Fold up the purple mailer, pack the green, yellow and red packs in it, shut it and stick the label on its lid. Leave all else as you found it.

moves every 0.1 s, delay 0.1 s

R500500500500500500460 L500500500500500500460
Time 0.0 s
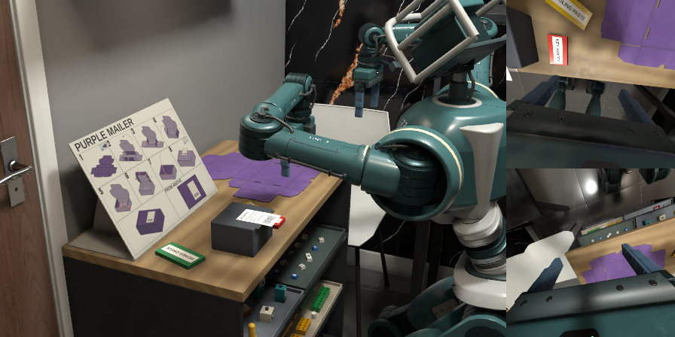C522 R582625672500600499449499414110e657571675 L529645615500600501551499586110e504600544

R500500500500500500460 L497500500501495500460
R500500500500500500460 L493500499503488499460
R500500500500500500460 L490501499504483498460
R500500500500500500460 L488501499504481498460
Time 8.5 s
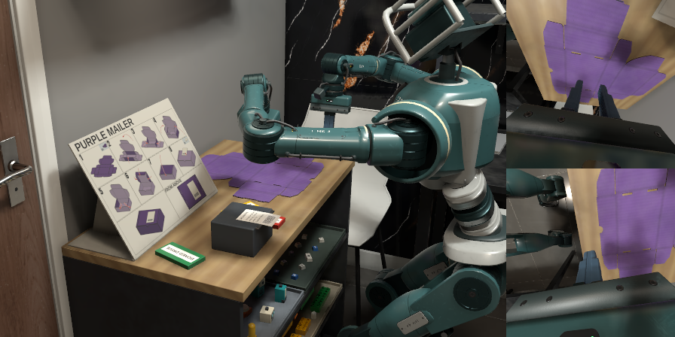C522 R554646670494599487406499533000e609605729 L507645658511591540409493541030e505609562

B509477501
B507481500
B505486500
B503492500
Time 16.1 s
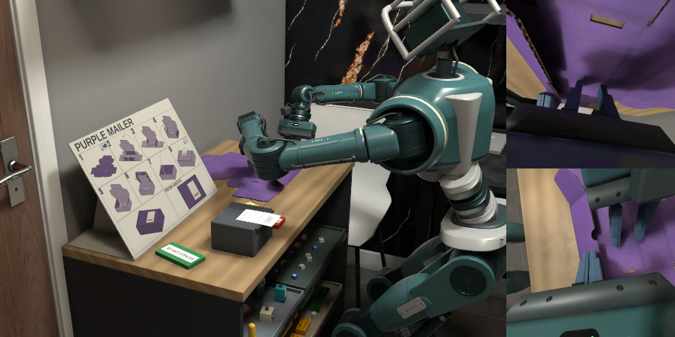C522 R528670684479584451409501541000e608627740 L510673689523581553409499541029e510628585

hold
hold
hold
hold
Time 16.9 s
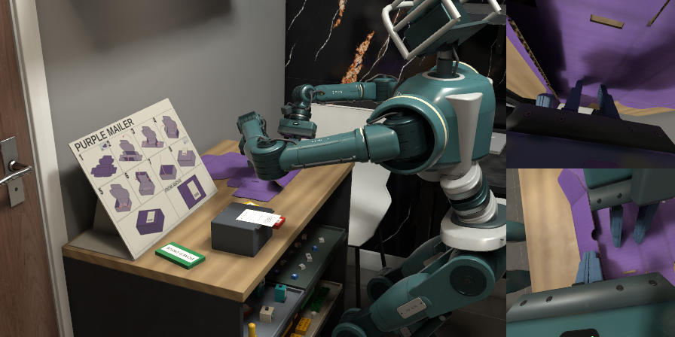C522 R528669683479584451409501540000e608627740 L510673689523581554409498541029e510628585

R492502502500500501500
R492505502
R492508502
R492511501
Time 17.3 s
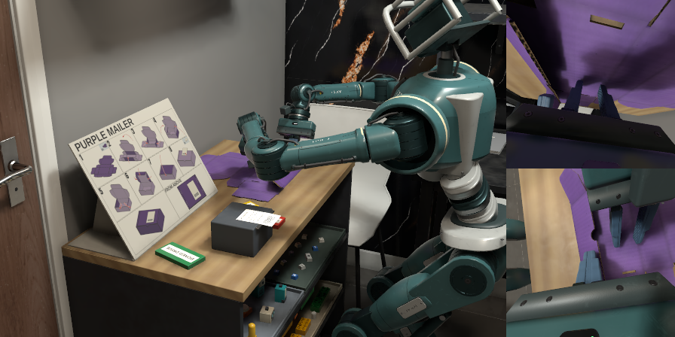C522 R528669684481585451408502539000e607627739 L510673689523581554409498541029e510629585

R491513501
R492515501
R492516500
R492517500
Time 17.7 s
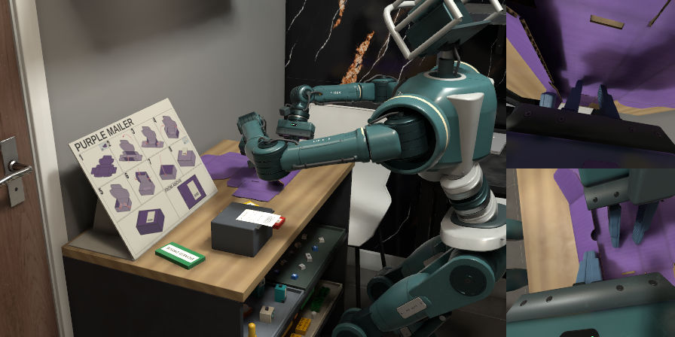C522 R527670684480585451408501539000e607627739 L510673689523581554409498541029e511629585

hold
hold
hold
hold
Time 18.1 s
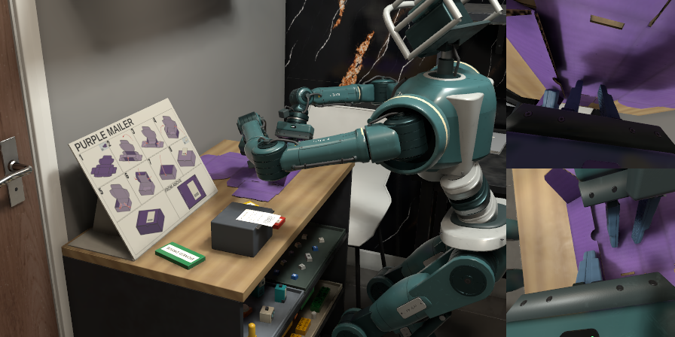C522 R527672684480585451408501539000e607628739 L510673689523581554409498541029e510629585

hold
hold
hold
R494511498
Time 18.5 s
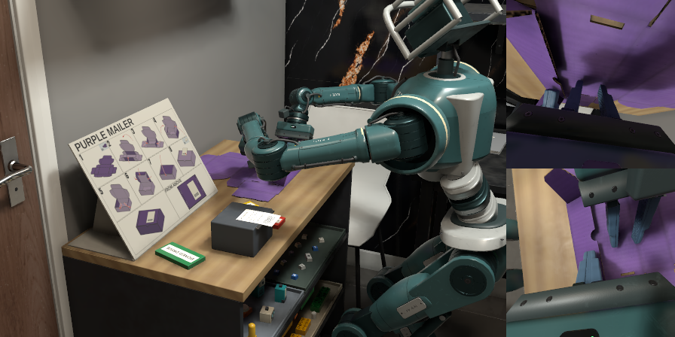C522 R527672684480585451408501539000e607628739 L510673689523581554409498541029e510629585

R494513498
R493514498
hold
R493516498
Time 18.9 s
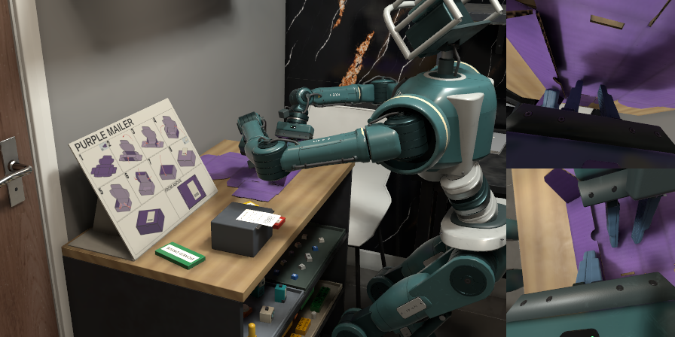C522 R527672684480585451408501539000e607628738 L510673689523581554409498541029e510629585

hold
R493517498
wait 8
R492518498
R492519498
hold
R492520498
hold
hold
hold
R497503501500500499500 L497503501500500499500
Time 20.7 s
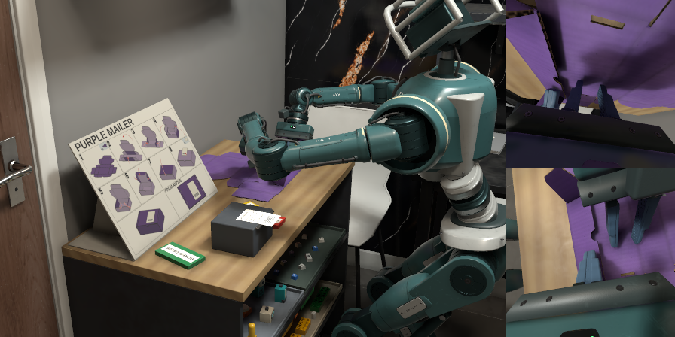C522 R527672684480585451408501539000e607628738 L510673689522581554409498541029e510629585

hold
L498504501
L500504500499500501500
hold
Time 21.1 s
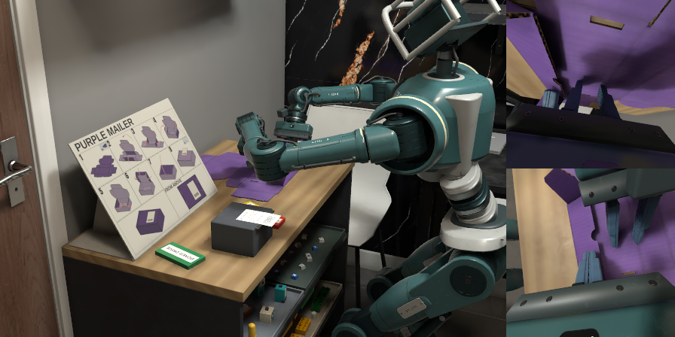C522 R526672685481585451408502539000e606628738 L509673689523581555409498541030e510629585

hold
R508489500499503499500
R517473501498506497500
R523466504499511494500
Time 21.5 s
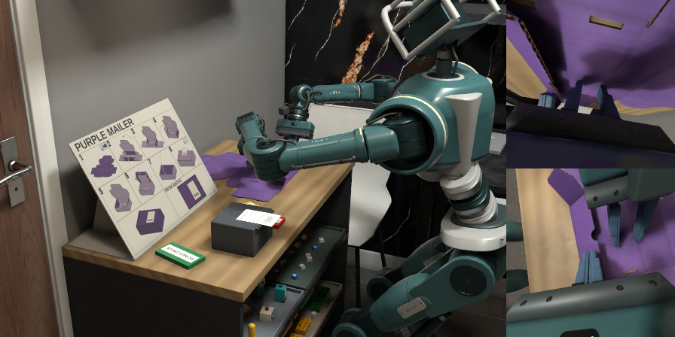C522 R528668684480585451409503542000e607627739 L509673689523581554409498541030e510629585

R520468506500515492500 L500502500
R510475509502517491500 L500495500
R499481513503517491500 L497487500500500501500
R491490519504517492500 L481486501500499504500
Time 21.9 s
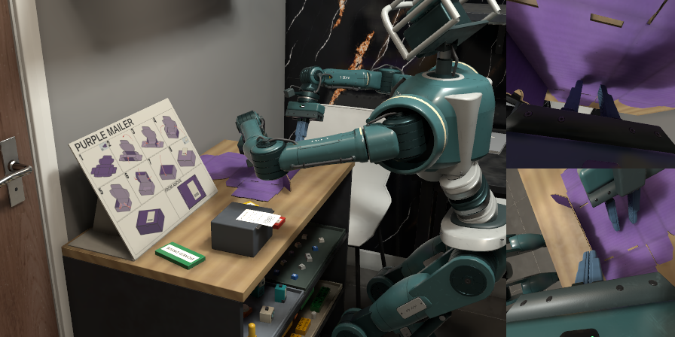C522 R534655688480588457422512561000e613620743 L509672689523581554409498541030e510628585

R486498525505517493500 L464492501500498508500
R483502529505518494500 L453496502499498511500
R482502530505518495500 L448495502499498512500
R483503530505518496500 L447495501500498512500
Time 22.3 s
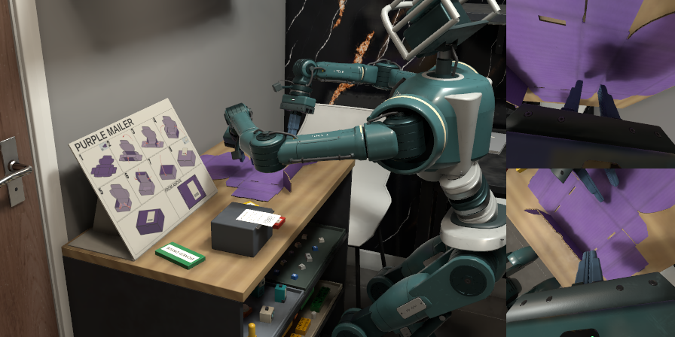C522 R529654697479592466439515578000e610615742 L496668690513583554409489539030e510624587

R483503529505518496500 L450496501500498511500
R483502529505518496500 L460503501499499509500
R482502529505518497500 L472510501500499507500
R481503528505519498500 L486516501500499504500
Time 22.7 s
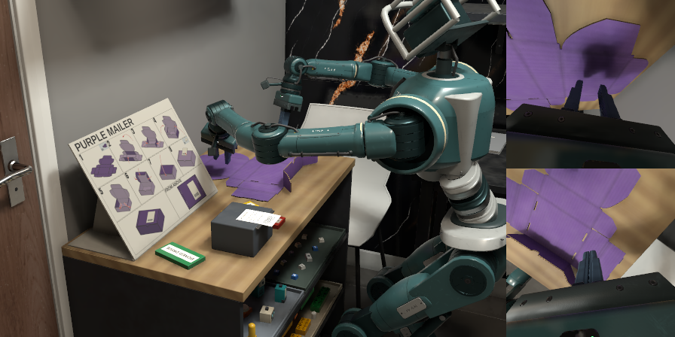C522 R521655712479596480466512593000e605612740 L474668690498585553411475537030e511621594

R480504525504519499500 L496517500
R477507520503519499500 L500511500500500501500
R472510515503519499500
R469512512504519500500
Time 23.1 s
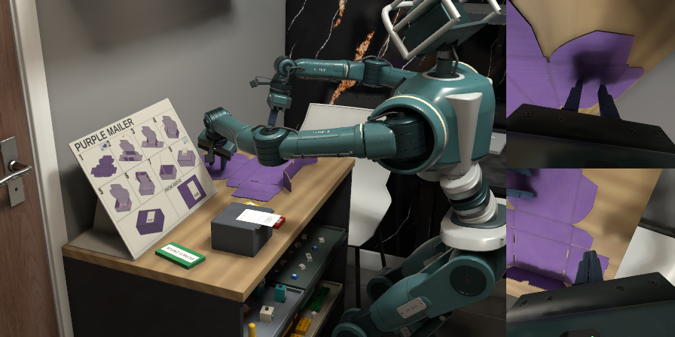C522 R511658722478597491495508600000e599611736 L472672690495584554411472537029e512624595

R469513511503519500500
R468513510503519501500
R469514509503518501500
R472518508503517501500
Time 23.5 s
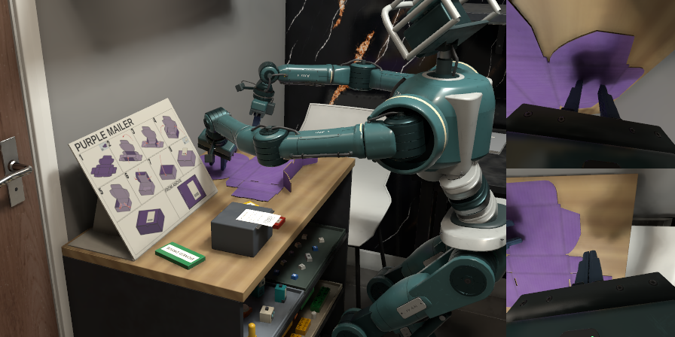C522 R498663726477597502523503597000e587611726 L472672690495584554411472537029e512624595

R477522506502513502500
R486523503501507502500
R494521501
R498513500
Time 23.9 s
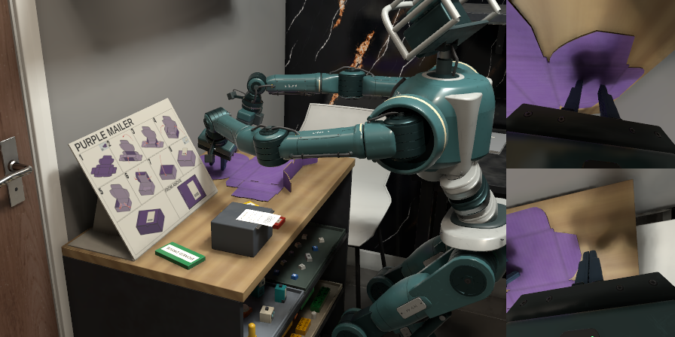C522 R490672728477597508539502592000e577614714 L472672690496584554411472536029e512624595

R499505499
hold
hold
R499499498 L500503500
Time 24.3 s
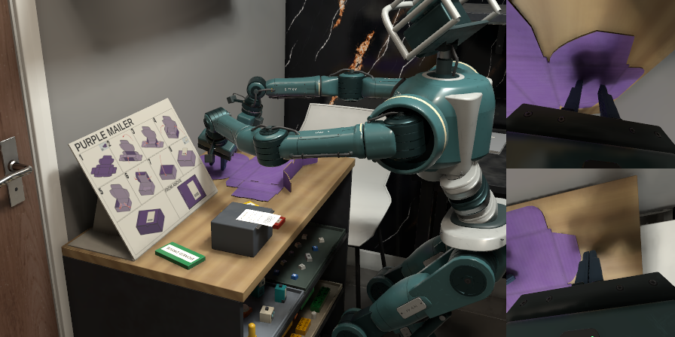C522 R490675728477597508538502592000e577616713 L472672690495584554411472537029e512624595

R498497496
R497496494
R498496494500501500500
hold
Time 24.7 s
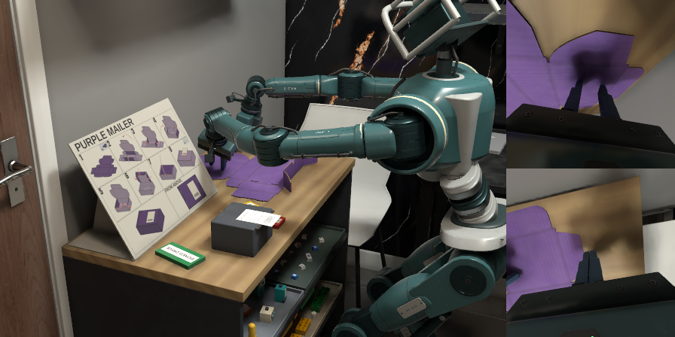C522 R489673726477597508538502592000e576616712 L472672690496584554411472537030e512624595

hold
hold
R499500500
hold
hold
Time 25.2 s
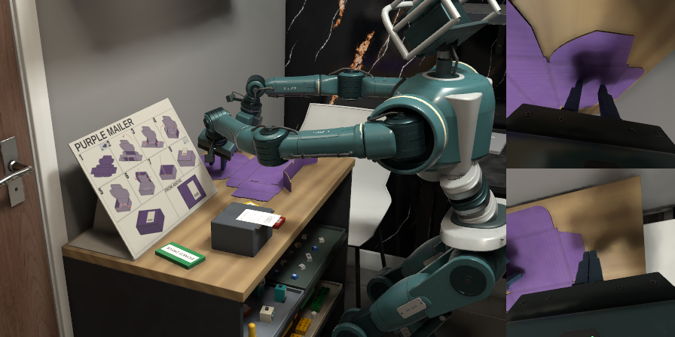C522 R489673726477597508539502592000e576615712 L472672690496584554411472537030e512624595

R500499501
R500496500
R500494499
R499493498
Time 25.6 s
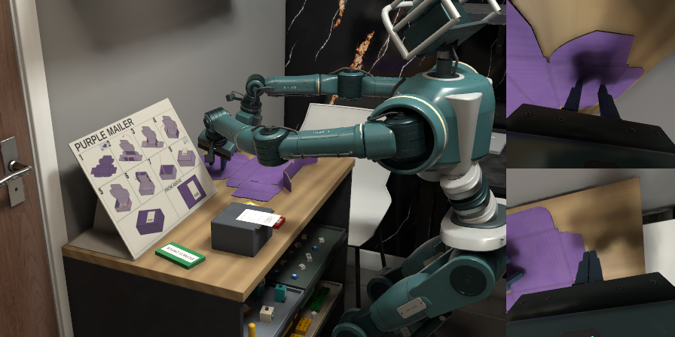C522 R489672726477597508539502592000e576615712 L472672690496584554411472537030e512624595

R498492497496498501500
R498490495491497503500
R498490496488497505500
R497491494486496506500
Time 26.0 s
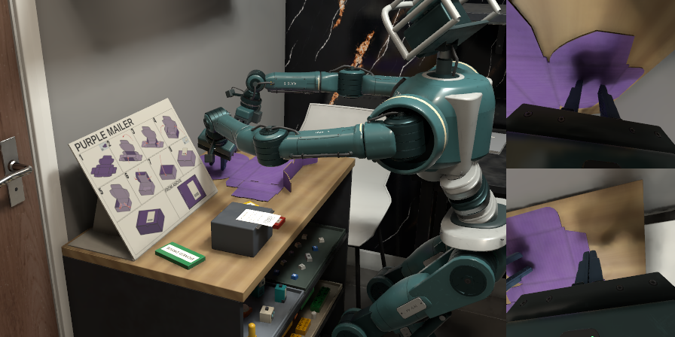C522 R489669725475597504537506593000e577613713 L472672690496584554411472537030e512624595

R496493492485496506500
R496494491486496506500
R498497495492498503500
R500499499497499501500
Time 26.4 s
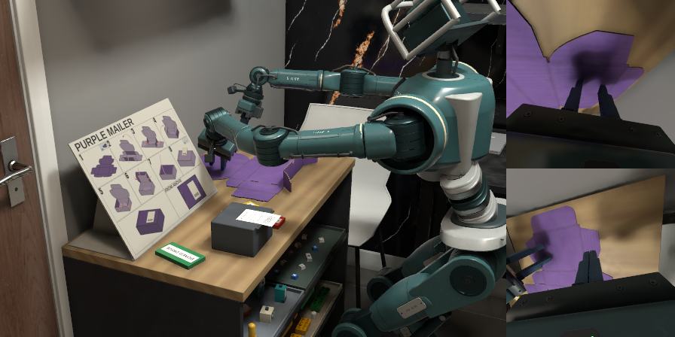C522 R487664721466592480530531590000e579615716 L472672690496584554411472537030e512624595

hold
hold
hold
hold
R499501500
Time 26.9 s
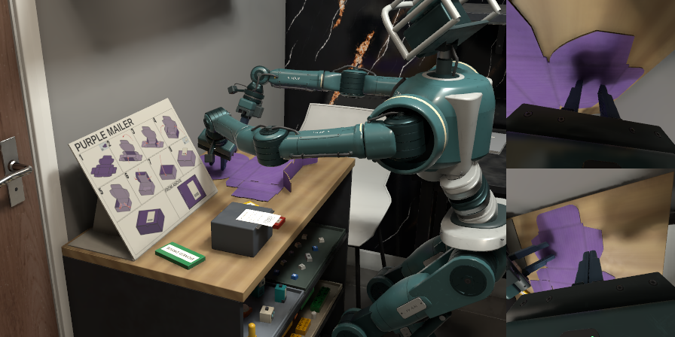C522 R487664721466591477529533590000e579615716 L472672690496584554411472537030e512624595

hold
hold
hold
R501505506506502497500 L500501500
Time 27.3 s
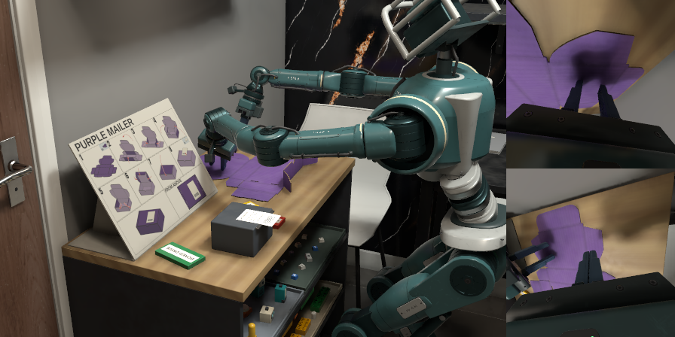C522 R487664721466591477529533590000e579615716 L472672690496584554411472537030e512624595

R503510512513504494500 L500500500
R503511513515504494500
R503512512515504494500
R503516512514504495500
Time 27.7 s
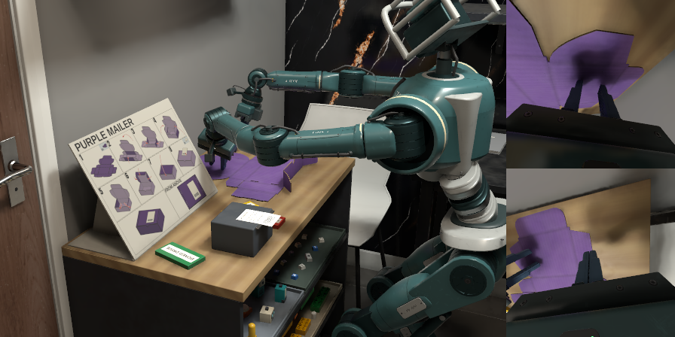C522 R488668725472596495535515592000e577614714 L472672690496584553411472537030e512623595

R502520510512503496500
R501521505506502497500
R500518501502501499500
R500510500
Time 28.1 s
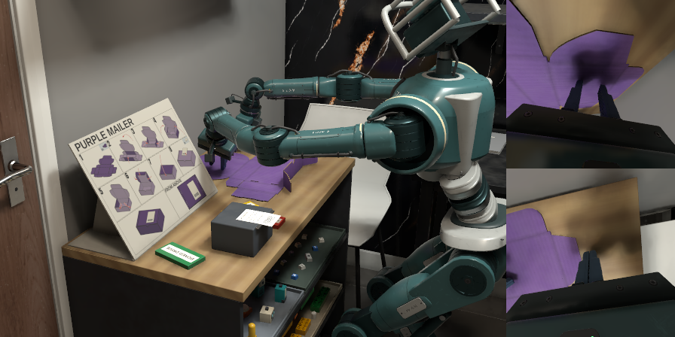C522 R489676728478597509539500592000e575616710 L472672690495584553411472537030e512623595

R500503500
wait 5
R500499500
hold
hold
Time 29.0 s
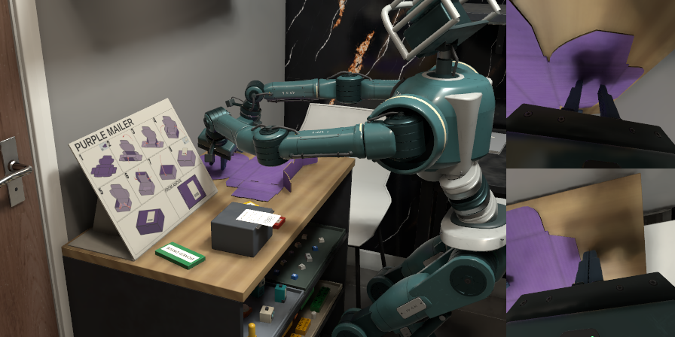C522 R489678728477597509539500592000e575617710 L472672690495584553411472537030e512623595

hold
R499501497 L500502500
R497501494
R496501493 L500503500
R497501493
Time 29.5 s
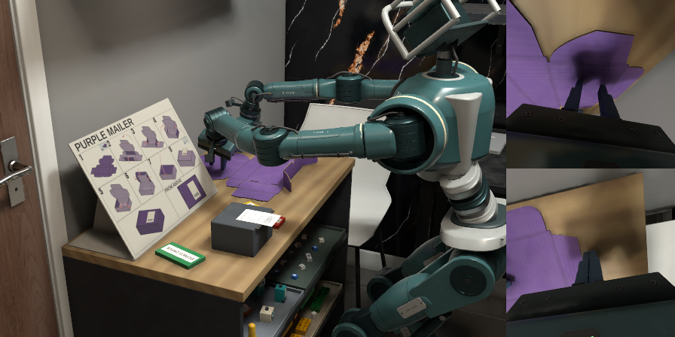C522 R489677727477597509539500592000e574617709 L472672690495584553411472537029e512624595

hold
R499501497 L500502500
R499501498500500500500
hold
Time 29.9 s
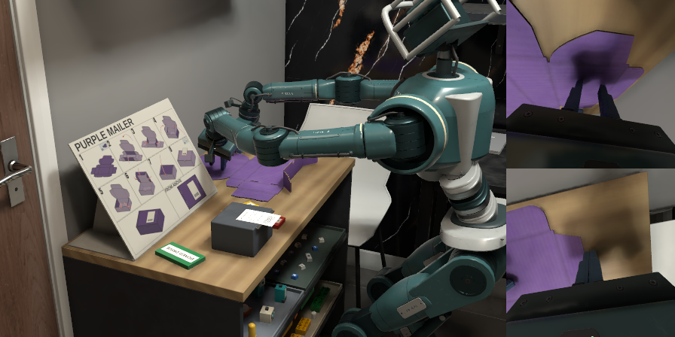C522 R488678726477597510540500592000e574617708 L472672690495584553411472537029e512624595

hold
R499501497
R498500496
R498498496
R498495496
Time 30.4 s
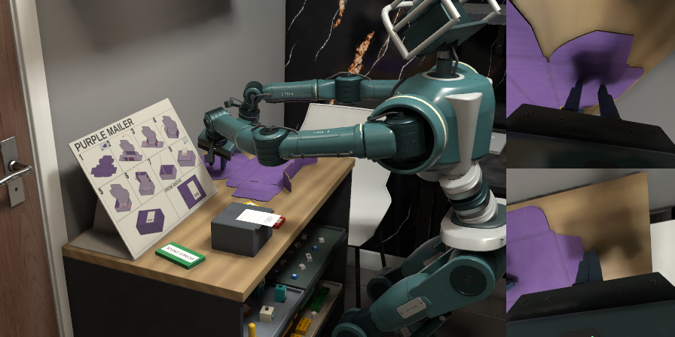C522 R488678726478597511540499592000e574617707 L472672690495584553411472537030e512624595

R499492496499500500500
R498490495
R498489494495498502500
R497488492490497504500
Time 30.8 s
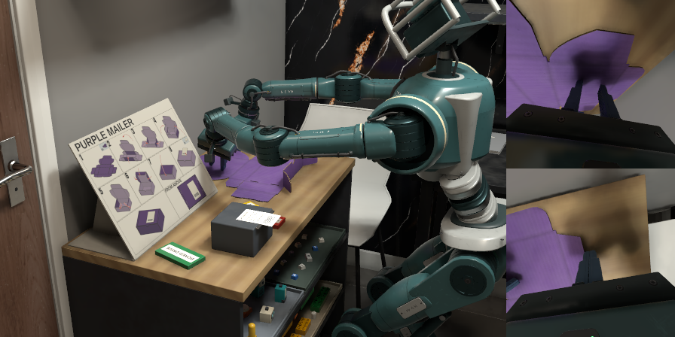C522 R488675725478597510540499592000e574616707 L472672690496585553411472537030e512624595

R497489492487496505500
R496490490485496506500
R495491489485496507500
R496493492486496506500
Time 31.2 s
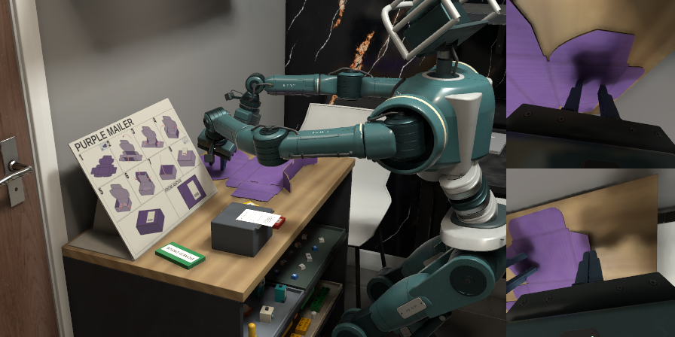C522 R487671723472596496536514592000e576615711 L472672690496585553411472537030e512624595

R498496496491497504500
hold
R500500500
hold
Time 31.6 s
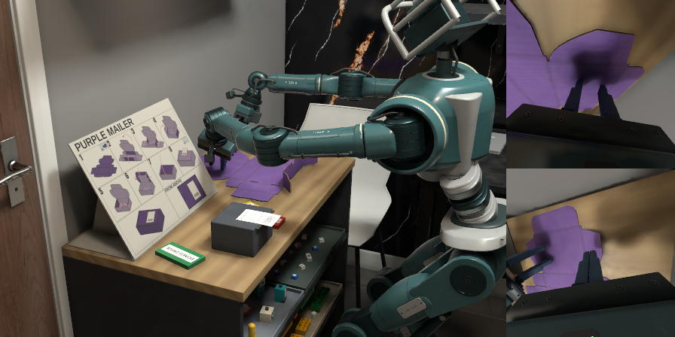C522 R485668720466592479530531590000e577616713 L472672690496585553411472537030e512624595

R501501502501500499500
R504503510506501497500
R507506518511503495500
R507511519512503495500
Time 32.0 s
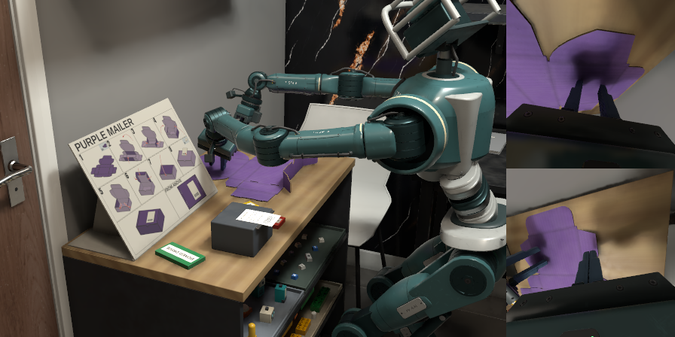C522 R487669722468594485532525591000e577616713 L472672690496584553411472537030e512624595

R505516514512503495500
R502518507510502496500
R500516501506502497500
R498510496502501499500
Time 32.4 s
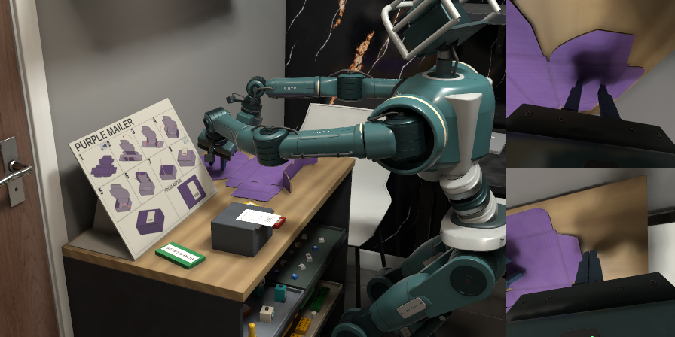C522 R488674727474597500536510593000e576617712 L472672690496584553411472537030e512624595

R495504491499500501500
R496499491495498502500
R497496493491497503500
R497494492488496505500
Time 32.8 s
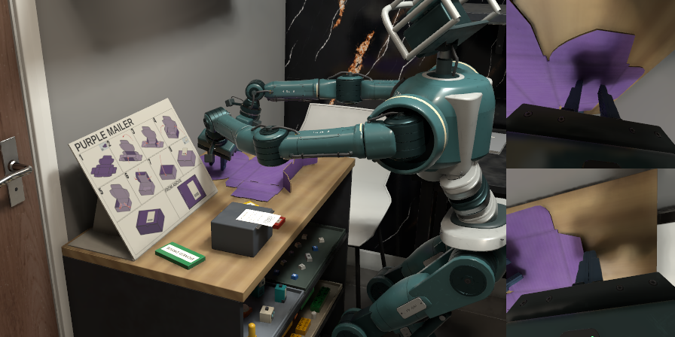C522 R487677725473596498536512593000e575618710 L472672690495585553411472537030e512624595

R497492491487496505500
R496491489487496505500
R495491487487496505500
R495493485488496505500
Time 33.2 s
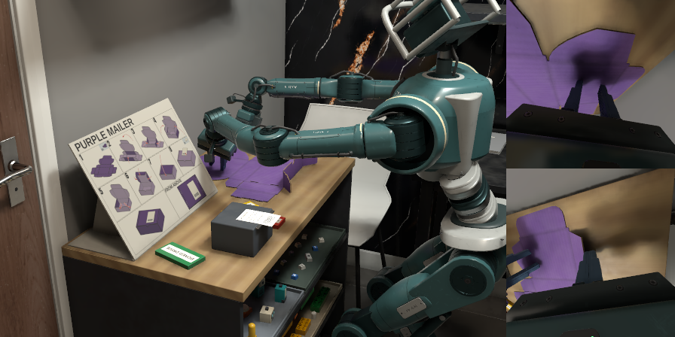C522 R486673723466592480530531590000e576618712 L472672690495585553411472537030e512624595

R495495485490496504500
R496498489494497502500
R498499494
hold
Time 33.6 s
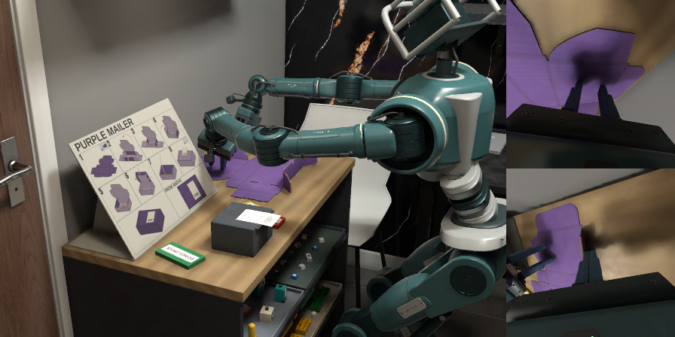C522 R485671719463588469526542587000e575617710 L472672690495585553411472537030e512624595

R500500499
R501499501498500501540
R506496513494504503540
R511492525490508505540 L500501502
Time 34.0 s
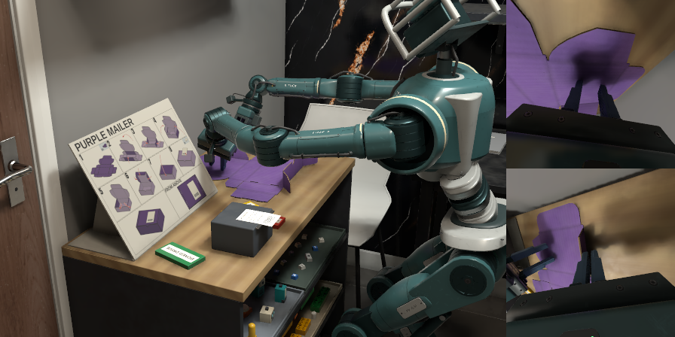C522 R485671719463587468525543587005e576618710 L472672690496585553411472537030e512624595

R509492523487510507536 L500494502
R505495513486510507500 L503486501500500500514
R501497504486509506500 L518487497499500498500
R499497500486509506500 L535494493497499495500
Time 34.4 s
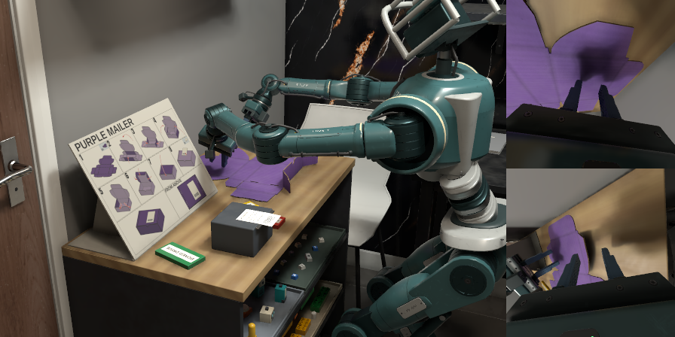C522 R488667728449575459533561572046e586623723 L473669690496585553411473537037e511622595

R498498498485509507500 L546498490496499493500
R498499498484508507500 L550498490495500492500
R498498498484508506500 L551497490495500492500
R497499496485507505500 L553497490495500492500
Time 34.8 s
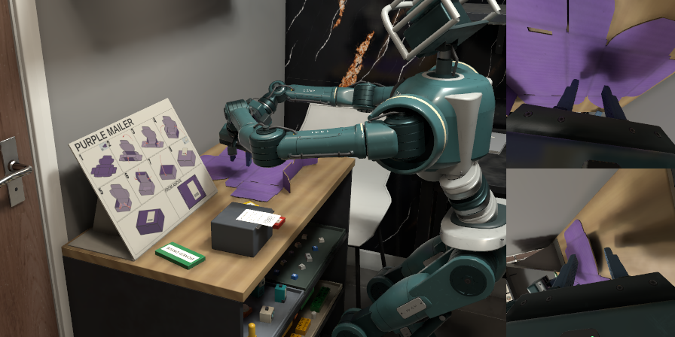C522 R487666727437560451534579551050e592629727 L493667686504588548409484538044e509621587

R496505493489504503500 L552498490495500492500
R494510489495502502500 L548499490495500493500
R495508492 L539505492496500494500
L529511495497500495500
